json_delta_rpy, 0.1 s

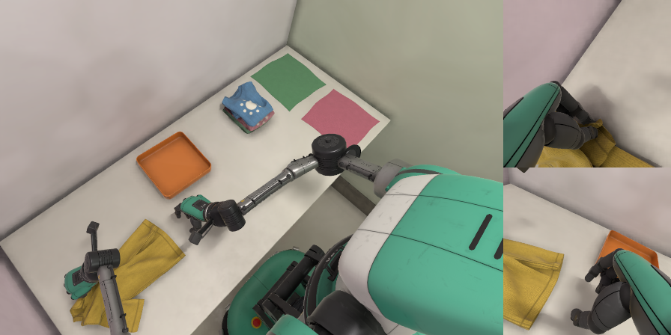R 473 137 98, 7 30 -95, 100 -1 7, 29, tips 15 16 124, 15 78 125, 7 43 74, -10 40 66, -22 39 60. L 557 435 19, -2 -5 -100, -42 -91 5, 0, tips 15 -38 125, 17 -52 126, 7 -45 63, -10 -43 56, -22 -42 51. Base. Camera 204 251 992, 26 -39 -88, -72 -69 10

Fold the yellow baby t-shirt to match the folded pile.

{"left": {"position": {"x": 0.2, "y": 0.1, "z": 2.8}}}
